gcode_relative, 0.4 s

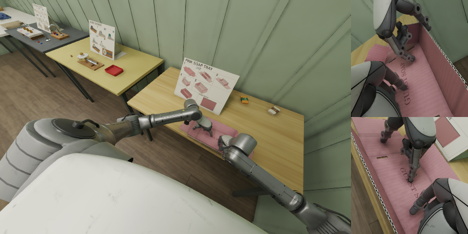R 466 -97 831, -22 -11 -97, 88 42 -24, 47, tips 12 8 133, 16 94 135, 7 47 80, -11 43 72. L 541 43 813, 1 -1 -100, -8 100 -1, 77, tips 8 13 132, 16 -112 134, 7 -47 81, -11 -44 71. Base. Camera 115 33 1523, 52 27 -81, 46 -89 0

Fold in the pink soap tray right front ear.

T1 G91 G1 X12.0 Y-6.5 Z-2.8 A-4.3 B8.8 C-0.4 S45.7
T2 G91 G1 X0.2 Y0.4 Z-0.1 A0.0 B0.0 C0.0 S61.6
